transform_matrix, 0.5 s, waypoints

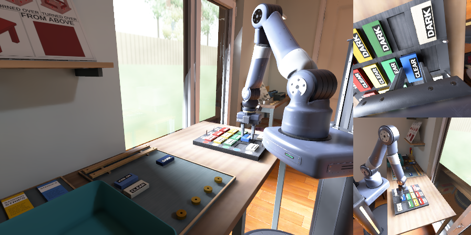R 115 -296 52, 0 0 -100, -71 71 0, 39. Base. Camera 603 598 395, -12 -96 -24, -99 13 -1
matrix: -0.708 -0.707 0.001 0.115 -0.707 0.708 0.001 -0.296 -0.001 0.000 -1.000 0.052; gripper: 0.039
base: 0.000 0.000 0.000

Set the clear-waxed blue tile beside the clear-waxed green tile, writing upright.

matrix: -0.708 -0.707 -0.004 0.115 -0.707 0.708 -0.005 -0.296 0.007 -0.001 -1.000 0.046; gripper: 0.030
